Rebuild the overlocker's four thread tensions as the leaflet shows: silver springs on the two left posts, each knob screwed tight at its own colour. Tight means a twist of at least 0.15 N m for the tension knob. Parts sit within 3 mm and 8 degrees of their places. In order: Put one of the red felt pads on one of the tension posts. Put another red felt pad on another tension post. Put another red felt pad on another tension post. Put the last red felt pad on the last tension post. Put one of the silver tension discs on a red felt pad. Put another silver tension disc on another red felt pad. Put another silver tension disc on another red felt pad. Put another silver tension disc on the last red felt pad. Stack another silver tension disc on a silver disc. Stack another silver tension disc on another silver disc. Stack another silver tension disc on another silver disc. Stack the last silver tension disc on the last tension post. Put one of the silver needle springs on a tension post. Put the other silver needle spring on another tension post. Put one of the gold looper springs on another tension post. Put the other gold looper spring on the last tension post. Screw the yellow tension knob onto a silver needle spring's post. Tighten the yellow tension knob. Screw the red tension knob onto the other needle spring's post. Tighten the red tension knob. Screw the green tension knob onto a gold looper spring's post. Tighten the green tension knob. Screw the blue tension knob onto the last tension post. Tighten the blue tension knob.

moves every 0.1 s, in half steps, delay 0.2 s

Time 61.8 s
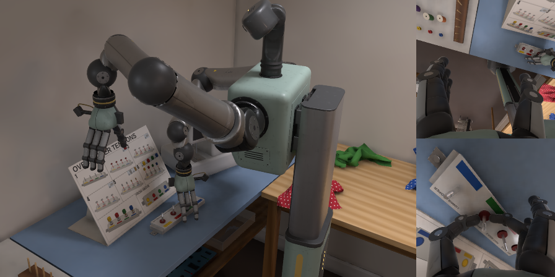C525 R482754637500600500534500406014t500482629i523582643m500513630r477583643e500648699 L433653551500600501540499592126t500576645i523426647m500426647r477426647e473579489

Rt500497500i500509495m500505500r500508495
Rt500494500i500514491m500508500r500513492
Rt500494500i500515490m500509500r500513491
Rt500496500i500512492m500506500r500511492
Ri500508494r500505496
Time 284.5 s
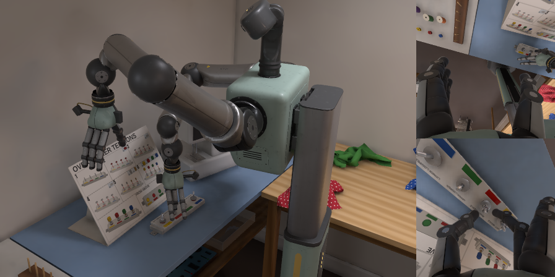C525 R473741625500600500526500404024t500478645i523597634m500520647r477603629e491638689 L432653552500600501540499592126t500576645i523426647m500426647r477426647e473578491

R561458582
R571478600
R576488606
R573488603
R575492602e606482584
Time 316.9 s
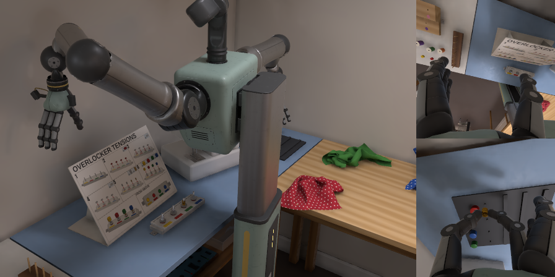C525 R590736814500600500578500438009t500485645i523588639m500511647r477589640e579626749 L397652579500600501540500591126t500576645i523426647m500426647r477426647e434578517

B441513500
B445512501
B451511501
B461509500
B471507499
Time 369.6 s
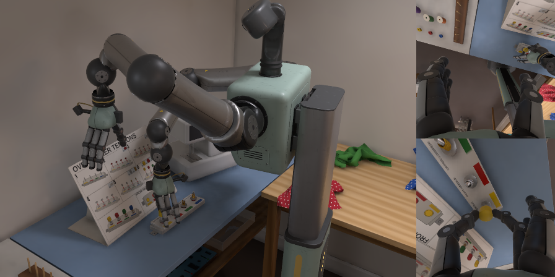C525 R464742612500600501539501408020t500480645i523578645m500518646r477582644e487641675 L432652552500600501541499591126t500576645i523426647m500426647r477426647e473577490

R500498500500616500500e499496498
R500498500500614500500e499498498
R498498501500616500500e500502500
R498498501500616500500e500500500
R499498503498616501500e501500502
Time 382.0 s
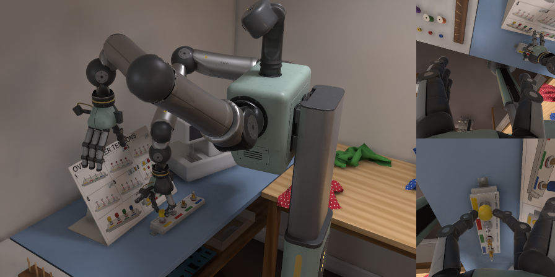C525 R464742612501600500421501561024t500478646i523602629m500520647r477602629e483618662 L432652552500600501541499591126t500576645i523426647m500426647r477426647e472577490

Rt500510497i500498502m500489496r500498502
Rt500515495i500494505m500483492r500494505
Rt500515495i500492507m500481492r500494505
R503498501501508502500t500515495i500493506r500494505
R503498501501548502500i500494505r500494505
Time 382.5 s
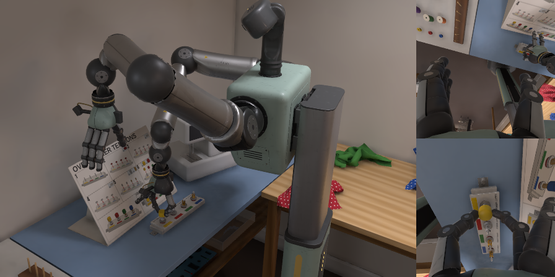C525 R464743612501600500421501561021t500479645i523598633m500518647r477598633e483618662 L432652552500600501541499591126t500576645i523426647m500426647r477426647e472577490

R501498502498592501500i500494504r500493505
R501498502498612501500i500495503r500493505
R501498502500614500500i500497502r500493504
R501498502500616500500i500495503r500493504
R501498502500616500500i500494503r500493504
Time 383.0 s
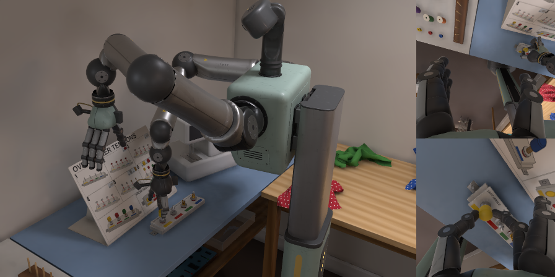C525 R464743612500600500477500597020t500480645i523589639m500518647r477590639e484624667 L432652552500600501541499591126t500576645i523426647m500426647r477426647e472577490

R501498502500616500500i500496502r500493504
R501498502500614500500i500496502r500494503e507532515
R503498501500616500500i500495502m500480492 Le497500503
R503498501500614500500
R503496501500616500500t500513495i500496502r500498501e508534512
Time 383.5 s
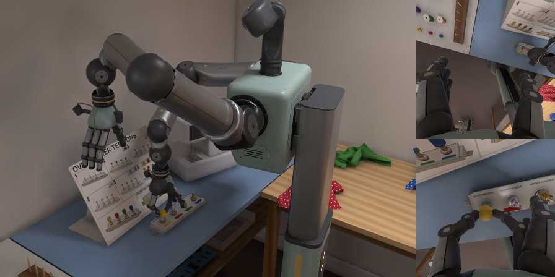C525 R464743612501600500576500565021t500480645i523584643m500518647r477580644e485634673 L432652552500600501541499591126t500576645i523426647m500426647r477426647e472577489

R503498501500616500500
R503498501500616500500e503512501
R503498501500616500500e500502500
R503498501501616502500e498498496
R503498501500614500500e499500498
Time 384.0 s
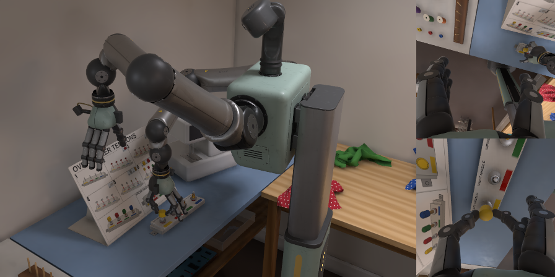C525 R464743612500600500592500461020t500480645i523579645m500519647r477578645e487642675 L432652552500600501541499591126t500576645i523426647m500426647r477426647e472577490

R503498501498616501500e497492499
R503498501498616501500
R503496501500616500500e499498498
R502498499500616500500e498490495
R502498499500616500500e498492496
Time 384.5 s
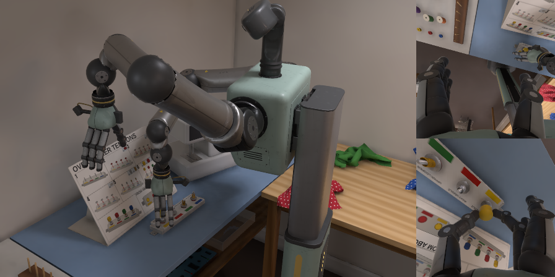C525 R464743612500600500507500400020t500480645i523579645m500518647r477578645e487643676 L432652552500600501541499591126t500576645i523426647m500426647r477426647e473578490

R500498500500616500500e502506499
R500498500500616500500e500500500
R500498500498616501500
R501496502498616501500e504520505
R501498502500610500500e502504499
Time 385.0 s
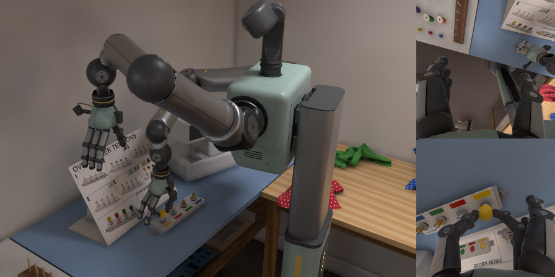C525 R464743612500600501415500447020t500480645i523579645m500518647r477578645e487642675 L433653552500600501541499591126t500576645i523426647m500426647r477426647e472577490

R501498502500568500500
hold
hold
hold
Rt500507498m500490497
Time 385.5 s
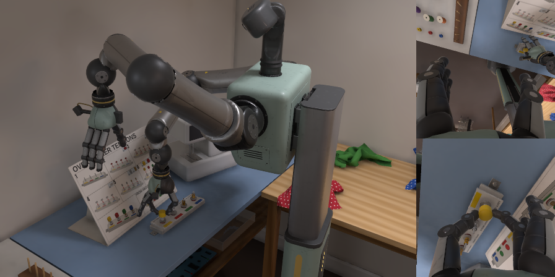C525 R464743612500600500400500508020t500480645i523579645m500518647r477578645e487644675 L432652552500600501541499591126t500576645i523426647m500426647r477426647e472577490

R501496502500494500500t500501500m500499500
R501498502500484500500t500499500m500501500e497488497
R503498501500470500500
R503498501500436500500t500500499m500501500
R503498501500404500500t500500499m500501500
R503498501501390502500t500496499m500504499e492466488
R503498501501386502500
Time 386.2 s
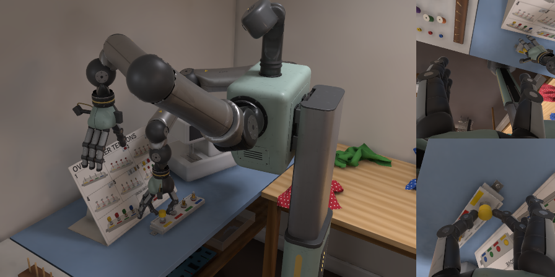C525 R464743612501600500402501481025t500477645i523579645m500520647r477578645e487641675 L432652552500600501541499591126t500576645i523426647m500426647r477426647e472577490

R503498501500388500500t500496500m500503500e493464485
R504500500500388500500t500499500i500512494m500502500r500512493
R503498501500388500500i500514492r500517490
R503498501500388500500i500513492r500517490e495462478
R503498501500388500500i500507495r500512491
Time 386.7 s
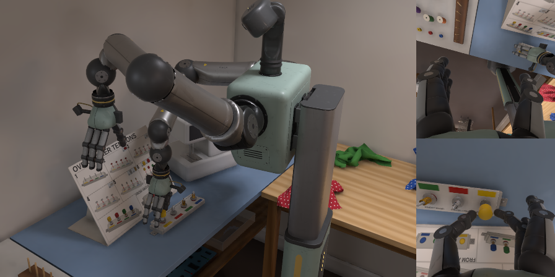C525 R464743612500600500480500402032t500474645i523585642m500524646r477583643e484630670 L432652552500600501541499591126t500576645i523426647m500426647r477426647e472577490

R503498501500386500500i500513489r500509493
R503498501500386500500i500512490
R503498501501386502500r500505496e498482486
R503498501501388502500e499490494
R501498502500388500500i500503498e499496494
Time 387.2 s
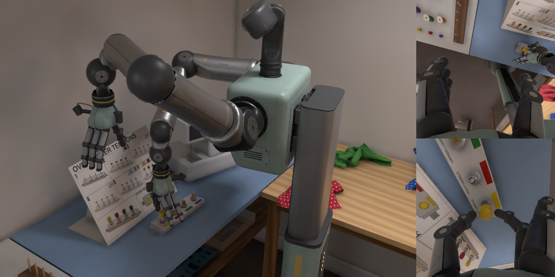C525 R464743612500600500576500435033t500474645i523598633m500524646r477601631e484621665 L432652552500600501541499591126t500576645i523426647m500426647r477426647e473577490

R503498501500388500500i500503498e500502500
R503498501500386500500i500503497e500508504
R504500500500386500500e499502498
R503500501501388502500i500502498e499500498
R502498499501388502500i500504497e499502498
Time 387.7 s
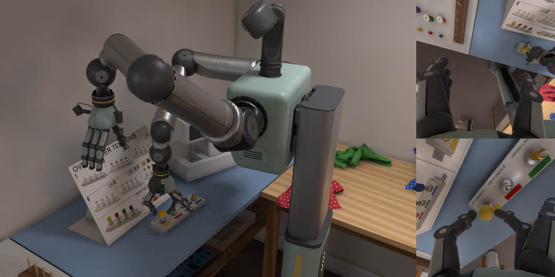C525 R464743612500600500596500526033t500474645i523601631m500524646r477602629e484621665 L432652552500600501541499591126t500576645i523426647m500426647r477426647e473577490

R502498499500386500500e499502498
R503498501500386500500i500502498e500502500
R503498501500388500500e500502500
R503498501500390500500e499502498
R503498501501386502500e499502498
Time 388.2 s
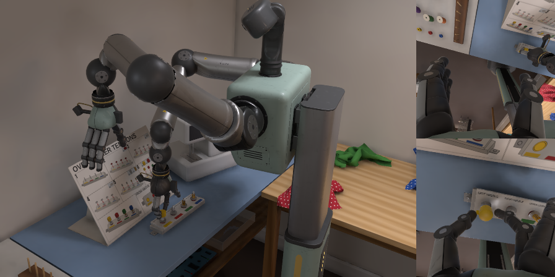C525 R464743612501600500522500597033t500474645i523603629m500524646r477602629e484621665 L432652552500600501541499591126t500576645i523426647m500426647r477426647e472577490

R503500501501388502500
R503498501500394500500
R503498501500434500500
R503498501500476500500
hold
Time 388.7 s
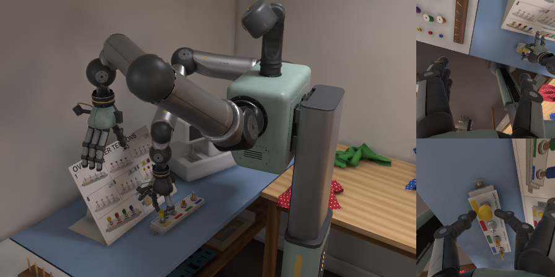C525 R464743612500600500427500569033t500474645i523603629m500524646r477602629e483618662 L432652552500600501541499591126t500576645i523426647m500426647r477426647e472577490

hold
Rt500501500m500499500
Rt500504500m500496500
hold
Rt500504500m500496500
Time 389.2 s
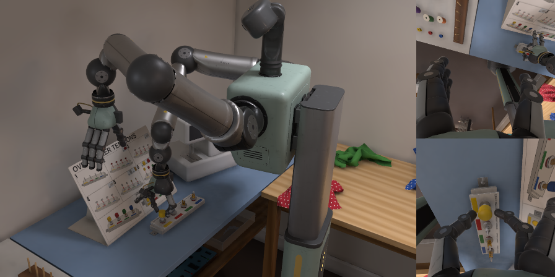C525 R464743613501600500421500561032t500474645i523603629m500524646r477602629e483617661 L432652552500600501541499591126t500576645i523426647m500426647r477426647e472577490

Rt500504500m500496500
Rt500502500m500496500
Rt500503499m500494498
Rt500512496i500495504m500482493r500496504
Rt500520492i500494505m500471486r500494505
Rt500522490i500494505m500468483r500494505
R503498501500508500500t500523490i500494505m500468483r500494505
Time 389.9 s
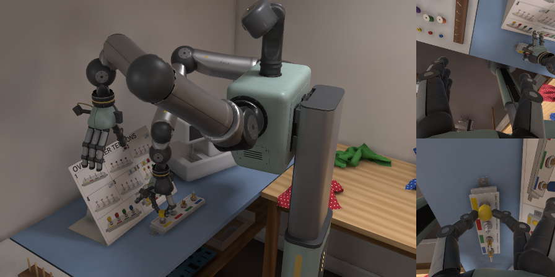C525 R464743612501600500421500561022t500479645i523601631m500518646r477601631e483617661 L432652552500600501541499591126t500576645i523426647m500426647r477426647e472577490

R503498501498544501500i500494505r500494505e502536528
R503498501498584501500i500493505r500493505e503552540
R501498502500602500500i500493504
R500498500500606500500i500493504
R500498500500606500500i500493504r500496502
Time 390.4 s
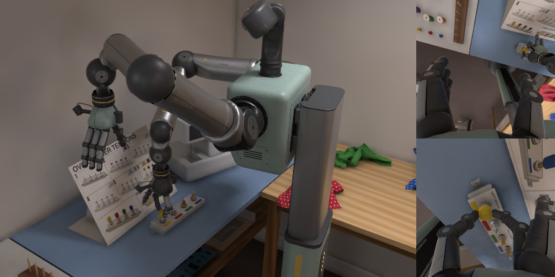C525 R464743612501600500454501589020t500480644i523591638m500518646r477591639e484623666 L432652552500600501541499591126t500576645i523426647m500426647r477426647e472577490

R501498502500606500500i500493504r500495503
R501498502500606500500i500493504r500495503
R501498502500606500500r500495503
R501498502501604502500e504522509
R501498502501606502500
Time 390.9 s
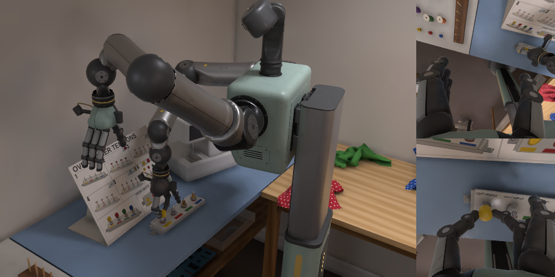C525 R464743612501600500550500587020t500480644i523581644m500518646r477585642e485633672 L432652552500600501541499591126t500576645i523426647m500426647r477426647e472577489

R499496503500606500500
R499498503498608501500
R501498502498606501500e505520506
R501498502500606500500e502506499
R501498502500606500500e498494495
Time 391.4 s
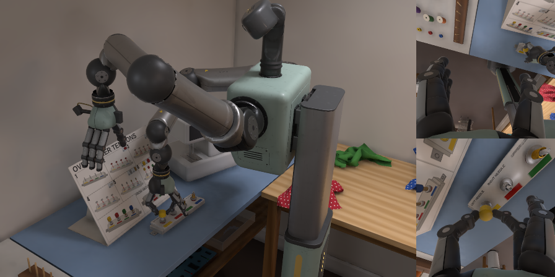C525 R464743612500600499600500505020t500480644i523579645m500518646r477582644e487641675 L432652552500600501541499591126t500576645i523426647m500426647r477426647e473578490

R501498502500604500500e498498496
R502498504500606500500e499498498
R502498504500602500500
R501498502500588500500e499500498
R501498502500572500500e496488495
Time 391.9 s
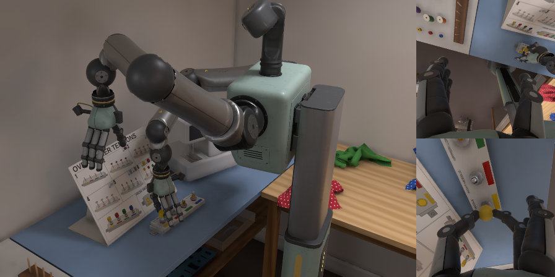C525 R464743612500600500558500419020t500481644i523579645m500518646r477582644e487642675 L432652552500600501541499591126t500576645i523426647m500426647r477426647e472577490

R501496502501564502500
R501496502501560502500e502504504
R501498502500560500500e498494495
R501496502500562500500
R501496502500562500500e502502504
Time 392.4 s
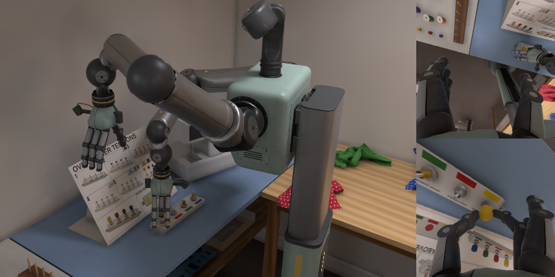C525 R464743612500600500496500400020t500481644i523579645m500518646r477582644e487642675 L432652552500600501541499591126t500576645i523426647m500426647r477426647e473578490

R501498502498560501500e499500498
R501496502500544500500e498490496
R501496502500528500500e498490495
R501496502501522502500
R503498501500496500500
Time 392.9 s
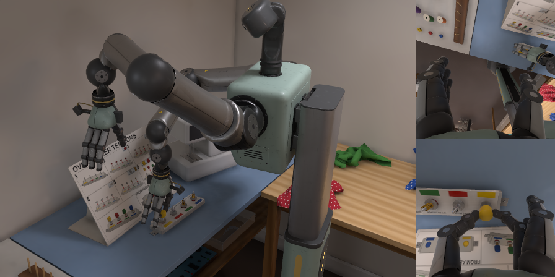C525 R464743612501600500449501414020t500481644i523579645m500518646r477582644e487642675 L432652552500600501541499591126t500576645i523426647m500426647r477426647e472577490

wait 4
Rt500516494m500474489
Rt500505498m500491497
Rt500499500m500500501
Rm500501500
R503498501t500499500
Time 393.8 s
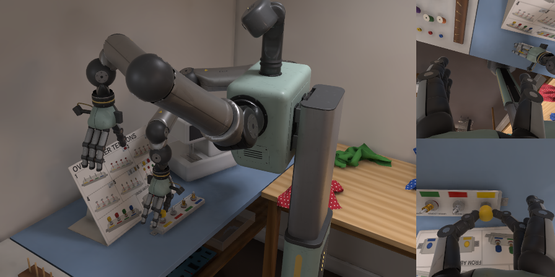C525 R464743612501600500449500414021t500480644i523579645m500519646r477582644e487641675 L432652552500600501541499591126t500576645i523426647m500426647r477426647e472577489

Rm500500499
Rt500497500m500502499
Rt500494500i500508496m500506500r500507496
Rt500493500i500514492m500506500r500512493
Rt500495500i500514492r500512492
Ri500511493m500502500r500509493
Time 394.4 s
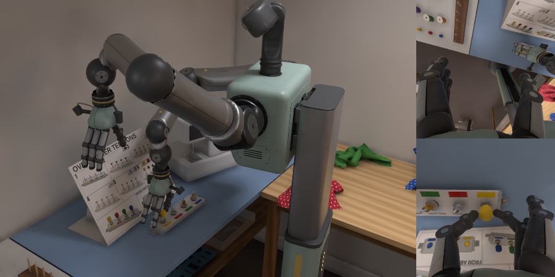C525 R464743612501600500449501414028t500476644i523581644m500522646r477583643e487641674 L432652552500600501541499591126t500576645i523426647m500426647r477426647e472577489

R503498501i500507494r500508494
R503494501i500505496r500508493
R503478501i500507494r500506495
R508462507500498500500e499466507
R529454531500490500500e505444531
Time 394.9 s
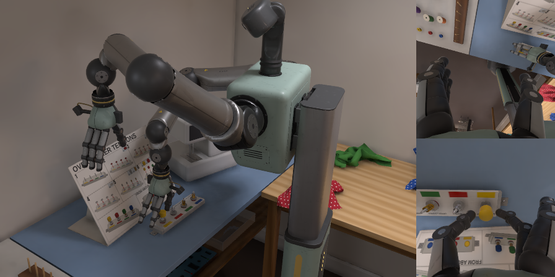C525 R464743612501600500449501414037t500472644i523597634m500527646r477600632e487641674 L432652552500600501541499591126t500576645i523426647m500426647r477426647e472577489

R555456559500482500500i500502498e519450562
R573472579500474500500r500504496e534466581
R580488589500468500500
R583498592500464500500i500503497
R586502593500462500500
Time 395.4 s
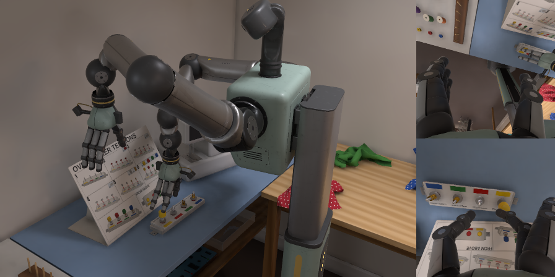C525 R474733624500600501461501408037t500472644i523601631m500527646r477599632e491630687 L432652552500600501541499591126t500576645i523426647m500426647r477426647e472577490

R582500590500464500500
R584498589502464499500
R585500591502464499500
R583504592500466500500
R583508592500464500500
